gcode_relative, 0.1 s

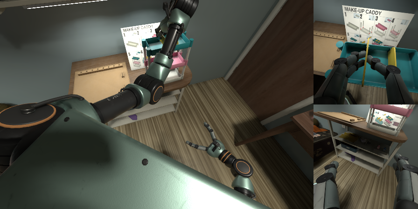R 386 -100 36, 46 82 -35, 89 -40 23, 126, tips 0 -75 146, 12 74 147, -12 74 147. L 704 280 345, 41 53 -74, 77 -64 -3, 0, tips 0 9 144, 12 -6 146, -12 -7 146. Base. Camera 115 29 677, 47 22 -86, 43 -90 0

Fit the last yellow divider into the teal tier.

T2 G91 G1 X0.1 Y0.1 Z-1.8
